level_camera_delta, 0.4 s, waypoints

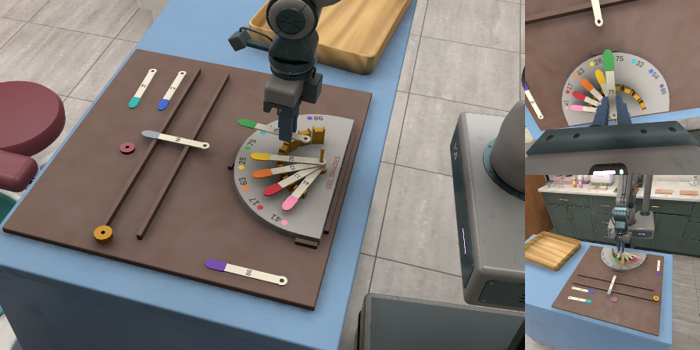R 52 676 766, 0 100 1, 36 -1 93, 13. Camera 1657, 1 71 70, 100 -2 0

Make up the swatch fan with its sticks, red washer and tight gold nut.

R518506502500511499487
